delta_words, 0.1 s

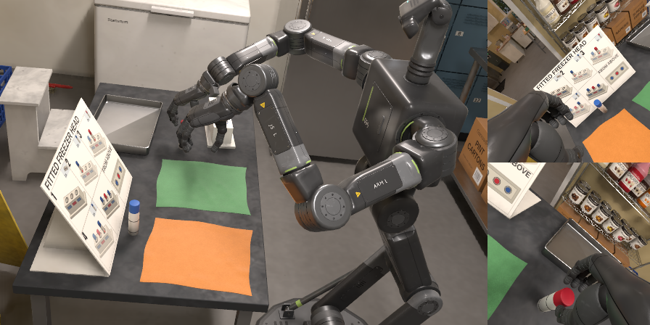R -68 932 1608, 1 100 0, -100 1 -3, 36, tips 15 22 124, 21 73 125, 4 75 125, -12 74 122, -27 76 109. L 1 686 1090, 0 100 0, 99 0 -13, 43, tips 15 -18 124, 21 -76 125, 4 -76 125, -12 -77 122, -27 -79 109. Base. Camera 1033, 8 55 83, 99 -14 0

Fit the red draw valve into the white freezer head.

R down 12 near 1 tipaway 0 close 14t500507499i500495499m500497499r500499500l500499500 L right 0 tipaway 0 open 1t499501500i500499500m500500500r500500500l500500500 B500500500
